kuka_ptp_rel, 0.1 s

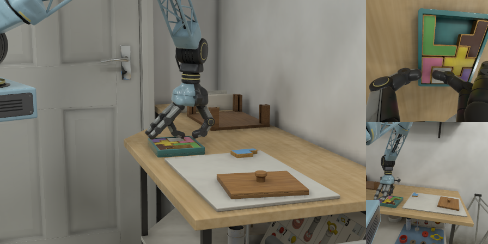R joints 35 51 41 106 133 -44 52, 692 -54 29, -5 1 -100, -94 34 5, 22, tips 0 -24 158, 30 125 157, 0 22 161, -30 124 157. Torso joints 503. Camera -337 -1555 438, 55 81 -19, 83 -56 -1

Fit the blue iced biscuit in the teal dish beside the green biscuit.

PTP_REL {A1 1.04, A2 -1.31, A3 0.41, A4 0.27, A5 0.84, A6 0.16, A7 0.74}
GRIP(34.8)
SET_thumb({thumb_x 0.0, thumb_y -3.6, thumb_z 0.5})
SET_middle({middle_x 0.0, middle_y 3.7, middle_z 0.0})
